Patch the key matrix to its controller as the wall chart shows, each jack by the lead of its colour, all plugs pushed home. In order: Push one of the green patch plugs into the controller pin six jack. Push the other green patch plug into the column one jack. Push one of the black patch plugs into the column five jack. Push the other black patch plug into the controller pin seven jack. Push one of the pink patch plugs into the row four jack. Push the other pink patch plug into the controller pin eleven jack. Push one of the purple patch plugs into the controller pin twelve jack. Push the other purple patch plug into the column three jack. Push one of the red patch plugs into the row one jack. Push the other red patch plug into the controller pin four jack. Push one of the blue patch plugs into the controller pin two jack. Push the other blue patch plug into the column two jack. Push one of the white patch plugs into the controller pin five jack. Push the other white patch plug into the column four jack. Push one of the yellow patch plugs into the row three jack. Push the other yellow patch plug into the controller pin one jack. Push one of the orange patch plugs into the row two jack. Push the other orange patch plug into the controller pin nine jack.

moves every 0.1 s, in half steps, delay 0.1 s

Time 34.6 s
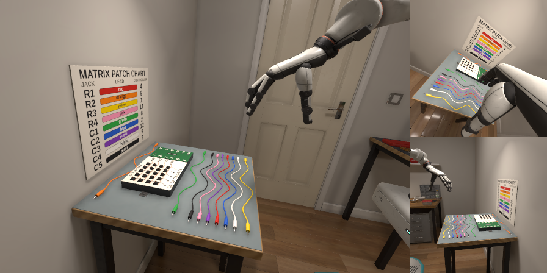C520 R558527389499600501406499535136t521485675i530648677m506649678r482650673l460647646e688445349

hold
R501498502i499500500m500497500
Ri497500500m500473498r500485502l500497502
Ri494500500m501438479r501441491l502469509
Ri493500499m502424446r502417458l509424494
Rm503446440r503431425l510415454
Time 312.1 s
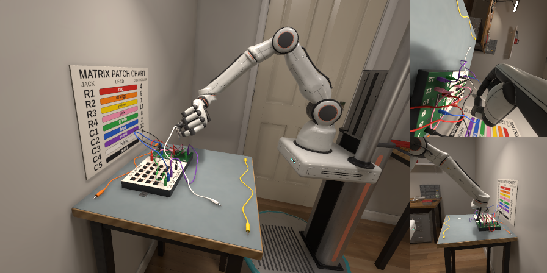C520 R477567438424548456548497413000t525553654i526576655m509564589r486560580l469559572e583466474

R503502501
hold
hold
hold
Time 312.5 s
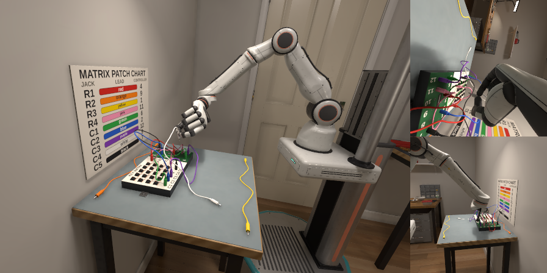C520 R477568438424548456548497412000t525553654i526576655m509564589r486560580l469559572e583466475

hold
R502498499
hold
R502498499
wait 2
R503510498
R503524498503500501500
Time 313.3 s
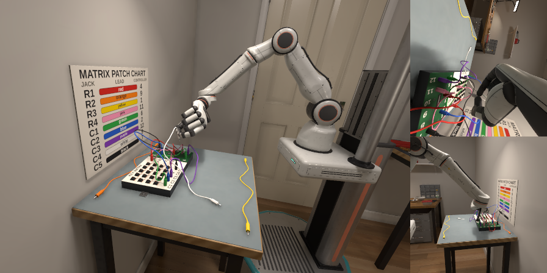C520 R477569437424548456548497412000t525553654i526576655m509564589r486560580l469559572e583466474

R503544498505500502500
R504558500506500503500
R506560499506500503500
R505550497
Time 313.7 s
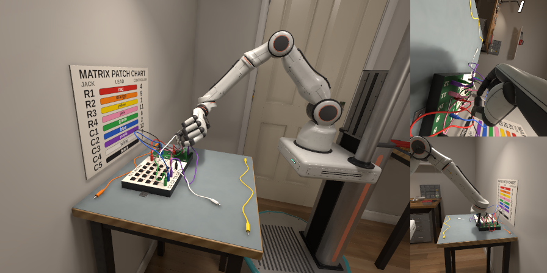C520 R478580437423549458548501413000t525553654i526576655m509564589r486560580l469559572e578470475

R503532498
R503516501502502499500t503525487i505478487r500502499
R503506501
hold
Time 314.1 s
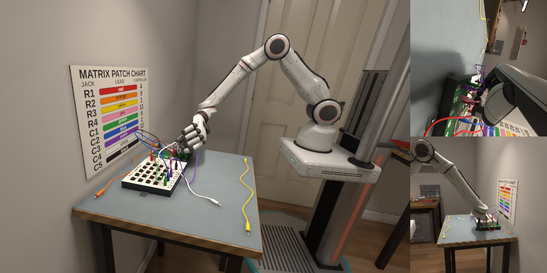C520 R478585437423549459548502412000t525553655i526576656m509564589r486561579l469559572e577472475

Rt503525485i505477485
hold
hold
R499504498496498505500
R495508496490498508500
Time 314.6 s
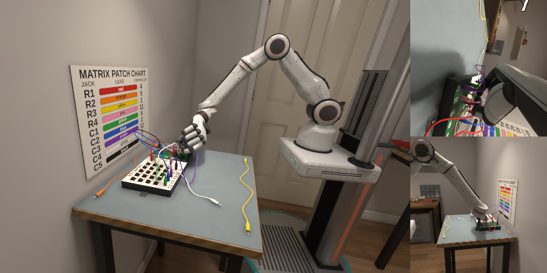C520 R477586436423548459548502412000t525553655i526576656m509564589r486561579l469559572e576473475

R499510498492500507500
R503506501
R505504504
R508504510
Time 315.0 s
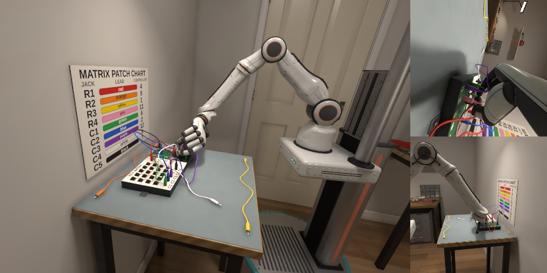C520 R477587436421544457548500412000t524553655i526577657m509564589r486561579l469559572e574475476

R509502511
R510502510
R511504508497500499500
R512504505
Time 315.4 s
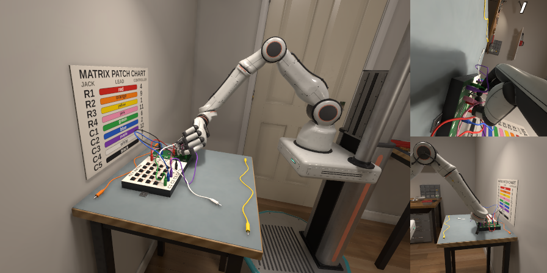C520 R478587438422544457548499412000t524553655i526577657m509564589r486561579l469559572e574475477

R510502501497500499500
R510504501
hold
R505504502
